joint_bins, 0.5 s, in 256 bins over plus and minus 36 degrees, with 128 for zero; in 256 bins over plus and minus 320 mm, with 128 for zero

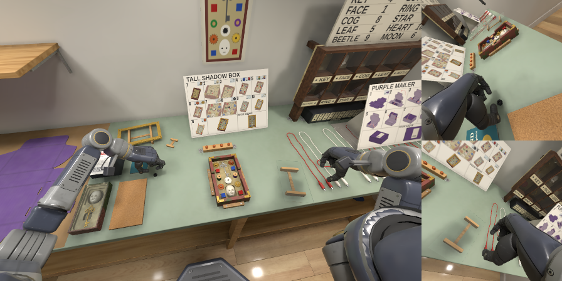R joints 98 34 -48 118 46 -100 -11, 341 -449 142, 0 0 -100, 98 -20 0, 24, tips 15 19 124, 15 74 125, 7 43 74, -10 40 66, -21 39 59. L joints 44 52 -65 73 81 -81 -66, 514 160 36, 1 -3 -100, -12 99 -3, 14, tips 17 -26 107, 18 -67 108, 7 -43 74, -10 -40 66, -21 -39 59. Torso joints 558. Base. Camera 111 -13 619, 67 -11 -74, -17 -99 0

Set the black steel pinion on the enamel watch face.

128 128 128 128 128 128 128 64 128 128 128 128 128 128 128 128 128 128 128 128 128 128 128 128 124 127 124 127 131 124 36 128 128 128 128 128 128 128 128 128 128 128 128 128 128 128 128 128 128 128
